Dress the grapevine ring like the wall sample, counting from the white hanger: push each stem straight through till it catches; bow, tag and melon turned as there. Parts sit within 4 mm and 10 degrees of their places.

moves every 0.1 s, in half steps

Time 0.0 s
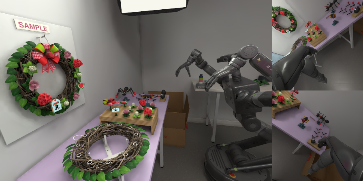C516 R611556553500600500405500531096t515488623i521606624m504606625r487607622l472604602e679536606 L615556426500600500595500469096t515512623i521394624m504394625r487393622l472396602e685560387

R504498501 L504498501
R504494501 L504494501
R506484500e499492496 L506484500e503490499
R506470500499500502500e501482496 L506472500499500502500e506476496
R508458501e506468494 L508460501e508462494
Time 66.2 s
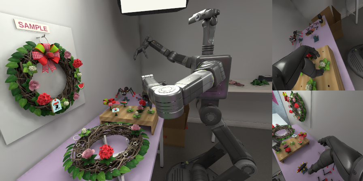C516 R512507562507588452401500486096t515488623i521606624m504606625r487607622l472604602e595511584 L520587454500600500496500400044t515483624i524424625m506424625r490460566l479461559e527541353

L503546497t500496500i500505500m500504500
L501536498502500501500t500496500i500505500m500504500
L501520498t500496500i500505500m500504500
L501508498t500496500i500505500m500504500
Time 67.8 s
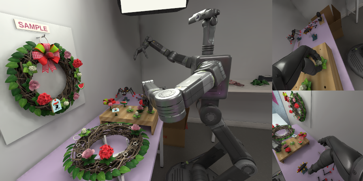C516 R512507562507588452401500486096t515488623i521606624m504606625r487607622l472604602e595511584 L520594454500600501496501400015t515470624i524440626m506440625r490460565l479461559e528544352

Lt501494499i499504499m500502499r500500497l500500497
Lr500499497
Ll501499498
Lr500499498l500499498
Lr500499498
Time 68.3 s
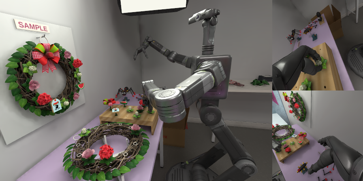C516 R512507562507588452401500486096t515488623i521606624m504606625r487607622l472604602e595511584 L520594454500600501496501400015t515469624i524440626m506440625r490459561l478459555e528544352

Lt501494499l500500499
hold
Lr500499499
hold
L501496496t500494498l500500499
L501482496i500504499m500503499
L503462499t500494498r500500499
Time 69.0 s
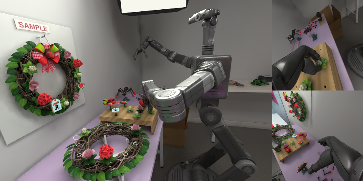C516 R512507562507588452401500486096t515488623i521606624m504606625r487607622l472604602e595511584 L520593453500600501496501400014t515469624i524440626m506440625r490458559l478460553e528544352

L503428499
L503400499
L501384496500496500500t501493499i499504499
L498384489500490500500l501499499e495446496
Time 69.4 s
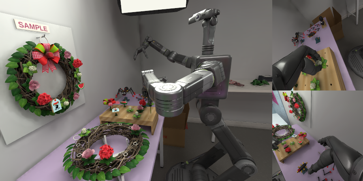C516 R512507562507588452401500486096t515488623i521606624m504606625r487607622l472604602e595511584 L520576453500600501497501400013t515469624i524441626m506440625r490458558l478460553e526538352

L488400460498482499500
L476422427498478499500
L470446401501476498500
L465462391501474498500
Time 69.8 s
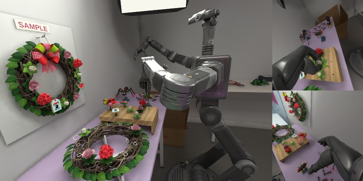C516 R512507562507588452401500486096t515488623i521606624m504606625r487607622l472604602e595512584 L516560442500600500510500401013t515468625i524441626m506440625r490458558l479459552e533530344

L463472386500472500500
L464474388498470499500
L462476388498470499500
L463476390500470500500
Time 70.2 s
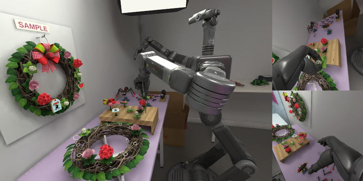C516 R512507561507588452401500486096t515488623i521606624m504606625r487607622l472604602e595512584 L510555422500600501527500404013t515468625i524441626m506440625r490458558l479459552e550528331

L463476390500470500500
L463474390498468499500
L462476388498470499500
L462478388498470499500
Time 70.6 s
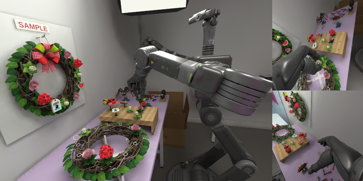C516 R513507561507588452401500486096t515488623i521606624m504606625r487607622l472604602e595512584 L502550398500600501549500413012t515468625i524441626m506440625r490458558l479459552e564526325

L462486388499472502500
L463500392497474501500
L469532409498478499500
L476560433498482499500
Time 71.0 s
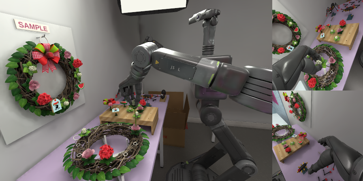C516 R513507561507588452401500486096t515488623i521606624m504606625r487607622l472604602e595512584 L495551377500600500563500423012t515468625i524441626m506440625r490458558l479459552e573524322

L488566462500488500500
L494552485499494502500
L500528500
hold
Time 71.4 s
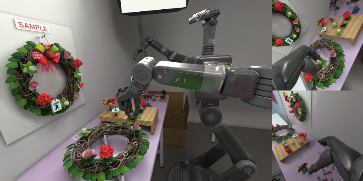C516 R513507561507588452401500486096t515488623i521606624m504606625r487607622l472604602e595512584 L493561372500600500568500426012t515468625i524441626m506440625r490458558l479459552e577523321

hold
hold
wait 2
L501496504
hold
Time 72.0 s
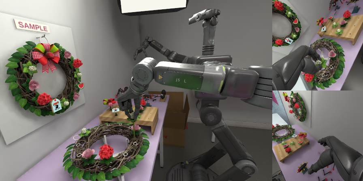C516 R513507561507588452401500486096t515488623i521606624m504606625r487607622l472604602e595512584 L493561372500600500568500426012t515468625i524441626m506440625r490458558l479459552e578523321

Lt501493498i499506498m500504499r499499499
hold
hold
L499508502
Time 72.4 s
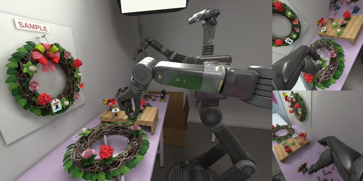C516 R513507561507588452401500486096t515488623i521606624m504606625r487607622l472604602e595512584 L493561372500600500568500426011t515468624i524442625m507441625r490457557l479459552e577523321

L499518502
L501532503
L502540501
L502550501
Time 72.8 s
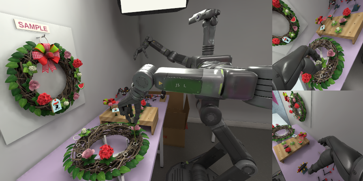C516 R513507561507588452401500486096t515488623i521606624m504606625r487607622l472604602e595512584 L493568372500600500568500426011t515468624i524442625m507441625r490457557l479459552e578523321

L500558500e498506499
L500564500
L500566500
L501564498
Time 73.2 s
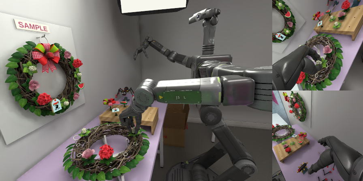C516 R513507561507588452401500486096t515488623i521606624m504606625r487607622l472604602e595511584 L493581372500600500568500426011t515468624i524443625m507441625r490457557l479459552e578524321

L500552500
L500540500
L501530503
L501522503
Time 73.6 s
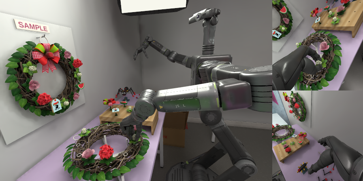C516 R513507561507588452401500486096t515488623i521606624m504606625r487607622l472604602e595511584 L493589372500600500568500426011t515467624i524443625m507441625r490457557l479459552e576524322

L501516503
L500510500
L502510501
L502512501
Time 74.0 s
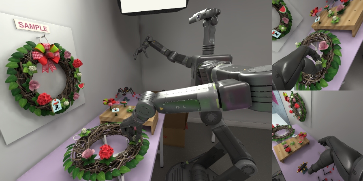C516 R513507561507588452401500486096t515488623i521606624m504606625r487607622l472604602e595511584 L493590372499600500568501426010t515467624i524443625m506442625r490457557l479459552e576524322

L502514501
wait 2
L500506500
L502500501
L502498501
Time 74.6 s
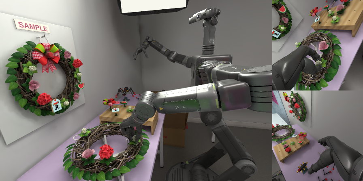C516 R513507561507588452401500486096t515488623i521606624m504606625r487607622l472604602e595511584 L493590372500600500568500426010t515467624i524443625m506442625r490457557l479459552e576524322

hold
L502498501
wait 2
Lt500497499i500502499m500501499
Lt500501500i500501500m500501500
L502496501i500499500m500499500
Lt500502500i500498500m500498500
Lt500502500i500498500m500497500
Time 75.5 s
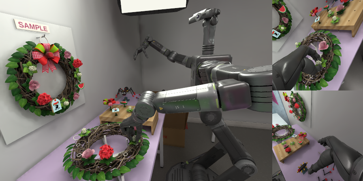C516 R513507561507588452401500486096t515488623i521606624m504606625r487607622l472604602e595511584 L493590372500600500568500426014t515469624i524441625m507440625r490457557l479459552e576524322

L500498500t500503500i500497500m500497500
Lt500508500i500490500m500491500r500500502l500501502
Lt500513500i500485500m500487500r501503504l500501504
Lt500509500m500489500l500501503
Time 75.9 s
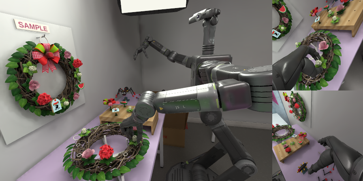C516 R513507561507588452401500486096t515488623i521606624m504606625r487607622l472604602e595511584 L493590372500600500568500426031t515477624i524431625m507431625r490458560l478460554e576524322

Lr500500502
Lr500500502l500500502
hold
Lr500500502
Lr500500502l500500502
L501488503r500500502
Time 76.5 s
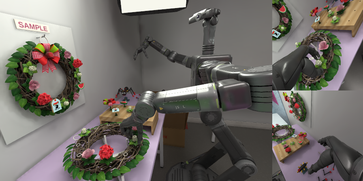C516 R513507561507588452401500486096t515488623i521606624m504606625r487607622l472604602e595511584 L493590372500600500568500426042t515481624i524425625m507425625r490460564l478460558e576524322

L501474503r500500502
L500450506l501501501
L501428515
L502422539
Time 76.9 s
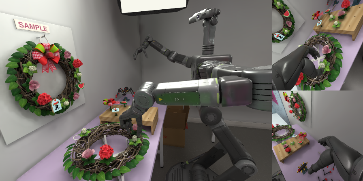C516 R513507561507588452401500486096t515488623i521606624m504606625r487607622l472604602e595511584 L493582373500600500568500426042t515481624i524425625m507425625r490460566l479461559e577523321

L505440571
L506470599
L505494609
L505510609
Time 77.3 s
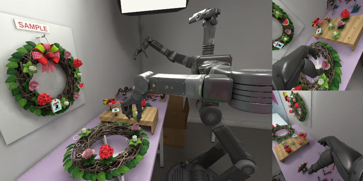C516 R513507561507588452401500486096t515488623i521606624m504606625r487607622l472604602e595511584 L493574392500600500568500426042t515481624i524425625m507425625r490460566l479461559e569525323

L506516612
L507516610
L507516610
L507516610e414522547
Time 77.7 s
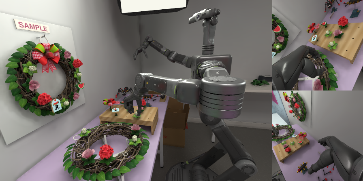C516 R513507561507588452401500486096t515488623i521606624m504606625r487607622l472604602e595511584 L494578414500600500568500426042t515481624i524425625m507425625r490460566l479461559e554530329

L506516612
L507516610
L507518604
L506518587
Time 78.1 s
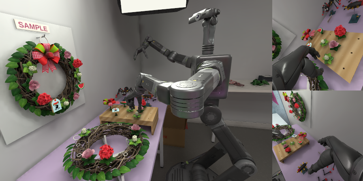C516 R512507562507588452401500486096t515488623i521606624m504606625r487607622l472604602e595511584 L495582435500600500568500426042t515481624i524425625m507425625r490460566l479461559e537535340

L507514561
L505508535
hold
L502500501
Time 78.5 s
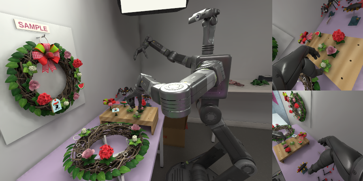C516 R512507562507588452401500486096t515488623i521606624m504606625r487607622l472604602e595511584 L495583442500600500568500426042t515481624i524425625m507425625r490460566l479461559e531537347

hold
hold
hold
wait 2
L503498497
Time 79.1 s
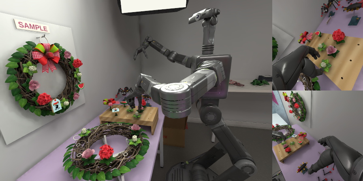C516 R512507562507588452401500486096t515488623i521606624m504606625r487607622l472604602e595511584 L495584442500600500568500426042t515481624i524425625m507425625r490460566l479461559e531538347

hold
L503498497
hold
hold
L503506499t500495500i500505500m500505500
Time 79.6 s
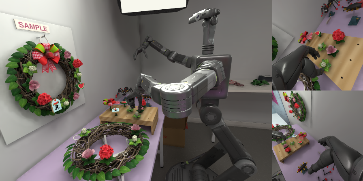C516 R512507562507588452401500486096t515488623i521606624m504606625r487607622l472604602e595511584 L495584441500600500568500426042t515481624i524425625m507425625r490460566l479461559e531537347

L503518499
L503534499i500505500m500505500e500504500
L503544499501498498500t500496500i500505500m500505500e500508500
L503538499i500505500m500505500e502514501
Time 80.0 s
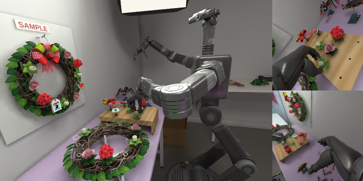C516 R512507562507588452401500486096t515488623i521606624m504606625r487607622l472604602e595511584 L495589441500600500568500426031t515477624i524430625m507430625r490460566l479461559e531539347

L504530499t500496500i500506500m500505500e502514501
Lt500496500i500506500m500505500
L503504499t500496500i500506500m500505500
Lt500496500i500506500m500505500
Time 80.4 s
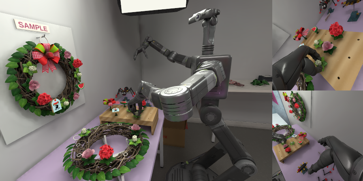C516 R512507562507588452401500486096t515488623i521606624m504606625r487607622l472604602e595511584 L496594442501600500568499427018t515472624i524439626m507438625r490460566l479461559e531540347

Lt500496500i500506500m500505500
Lt500499500i499502500m500501500
Lt501495499i499502499m500502499r500500499l500500499
Lt501492498i499503498m499503498r500500497l500500497
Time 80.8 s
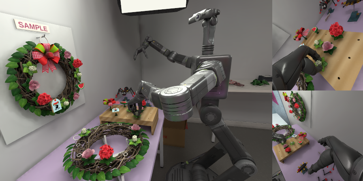C516 R512507562507588452401500486096t515488623i521606624m504606625r487607622l472604602e595511584 L496594442501600500568500427016t515471625i524441626m507440626r490460566l479461559e531540347

hold
Lt500491498i499505499m500504499r500500497l501500497
Lm500504499r500500497
Ll501499498
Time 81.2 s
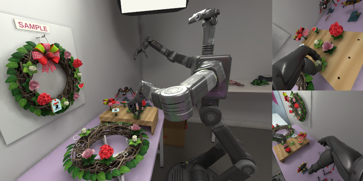C516 R512507562507588452401500486096t515488623i521606624m504606625r487607622l472604602e595511584 L496594441501600500568499427014t515470624i524442626m506440626r490460561l479461556e531540347

L501488498r500500497l500500498
L501472498
L503440499r499499498l500499498
L503408499
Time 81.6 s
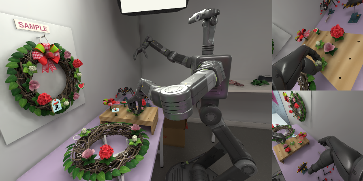C516 R512507562507588452401500486096t515488623i521606624m504606625r487607622l472604602e595511584 L495590441501600500568500427013t515469624i524442626m506441626r491460559l479461554e531539347

L501384496500498500500
L497378490500492500500m500504498r500499499
L482396471500486500500
L457424441500480500500
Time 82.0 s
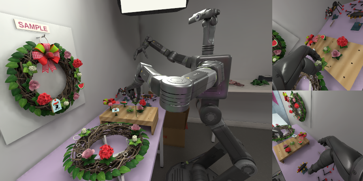C516 R512507562507588452401500486096t515488623i521606624m504606625r487607622l472604602e595511584 L494567439500600500572500430013t515469624i524442626m506441625r490458558l479459552e531531346

L436456415500478500500e532480467
L426478401500474500500e538488462
L425488398499472502500e537492466
L424494400499472502500e530496474
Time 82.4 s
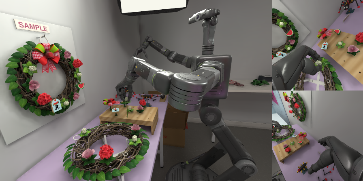C516 R512507561507588452401500486096t515488623i521606624m504606625r487607622l472604602e595511584 L481561421500600500582500443012t515469624i524443626m506441625r490458558l479459552e538529340

L425494403499472502500e524496481
L425496403500470500500
L424494400500468500500
L426494401499470502500
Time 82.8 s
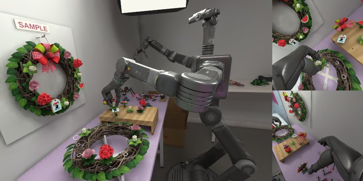C516 R512507562507588452401500486096t515488623i521606624m504606625r487607622l472604602e595511584 L466560402500600501592500461012t515469624i524443626m506441625r490458558l479459552e541528337

L426494401497470501500
L426492401497472501500
L425492403499472502500
L425494403499474502500
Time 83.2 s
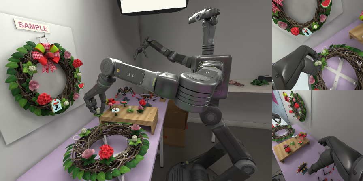C516 R512507561507588452401500486096t515488623i521606624m504606625r487607622l472604602e595511584 L451559382500600500598500480012t515469624i524443626m506441625r490458558l479459552e540528337

L425496403499476502500e477492518
L427498405499478502500
L437502417499484502500
L456510443499490502500
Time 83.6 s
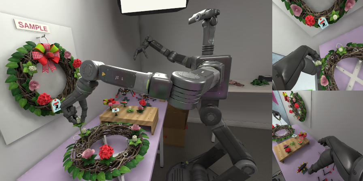C516 R512507561507588452401500486096t515488623i521606624m504606625r487607622l472604602e595512584 L437560364500600501600500494012t515468624i524443626m506441625r490458558l479459552e535528342

L477510469
L491504489
hold
hold
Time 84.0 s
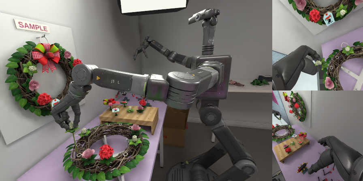C516 R512507561507588452401500486096t515488623i521606624m504606625r487607622l472604602e595512584 L433561359500600500600500496011t515468624i524443626m506441625r490458558l479459552e533528343

hold
hold
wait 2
L503496503
hold
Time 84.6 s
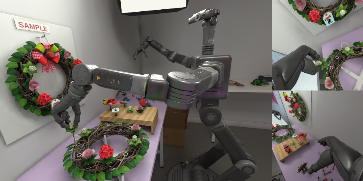C516 R512507561507588452401500486096t515488623i521606624m504606625r487607622l472604602e595512584 L433561360499600500600501496011t515468624i524443626m506441625r490458558l479459552e533528343

hold
hold
L504500506
L507502511
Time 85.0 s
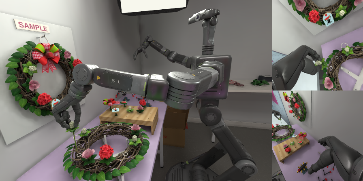C516 R512507561507588452401500486096t515488623i521606624m504606625r487607622l472604602e595512584 L434561360499600500600501496011t515468624i524443626m506442625r490458558l479459552e533528343

L507506511
L504508506
L504512501
L503516499
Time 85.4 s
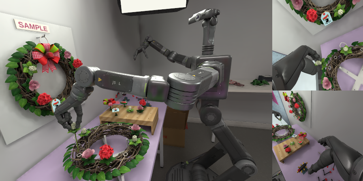C516 R512507561507588452401500486096t515488623i521606624m504606625r487607622l472604602e595512584 L434564361499600500600501496011t515468624i524443626m506442625r490458558l479459552e534529343

L503520499
L503526499
L503540499
L501554498
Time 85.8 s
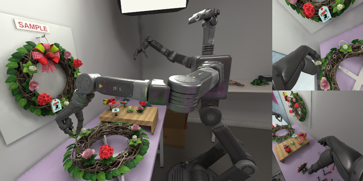C516 R512507561507588452401500486096t515488623i521606624m504606625r487607622l472604602e595512584 L434571361499600500600501496011t515468624i524443626m506442625r490458558l479459552e535531342

L501566496
L499566496
L501562496
L501550498
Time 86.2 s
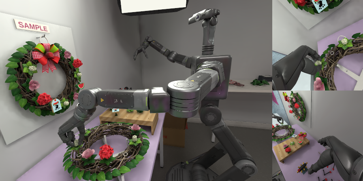C516 R512507561507588452401500486096t515488623i521606624m504606625r487607622l472604602e595512584 L434584360500600500600500496011t515468624i524443626m506442625r490458558l479459552e535535342

L503540499
L503530499i500504498m500502499
L502520501
L502514501
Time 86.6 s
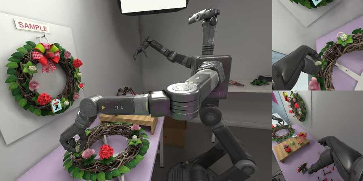C516 R512507561507588452401500486096t515488623i521606624m504606625r487607622l472604602e595512584 L434590360499600500600501496010t515468624i524444625m506441625r490458558l479459552e535537343

L501510503
L504508501
L504510501
L502510501
L502512501
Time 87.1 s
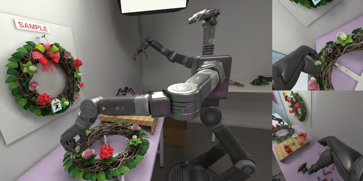C516 R513507561507588452401500486096t515488623i521606624m504606625r487607622l472604602e595512584 L434590360499600500600501496010t514467624i524444625m506441625r490458558l479459552e535537343

L502510501
L502504501
L502496501
hold
hold
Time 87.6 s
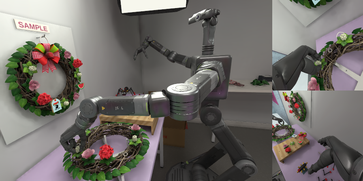C516 R512507561507588452401500486096t515488623i521606624m504606625r487607622l472604602e595512584 L434590360500600500600500496010t514467624i524444625m506441625r490458558l479459552e535537343

hold
hold
L502496501t501497500i499501500m500501500
L502494501t500501500i500501500m500501500
Li500499500m500499500
